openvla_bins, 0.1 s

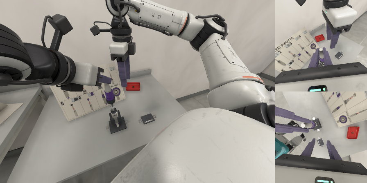R -55 -53 427, 0 75 66, 15 -65 74, 52. L -128 -46 366, 21 0 98, 96 17 -20, 17. Base. Head -43 41. Camera 553, 0 -75 -66

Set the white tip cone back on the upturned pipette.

128 128 128 128 128 128 109 128 128 128 128 128 128 0 128 128 128 128 128
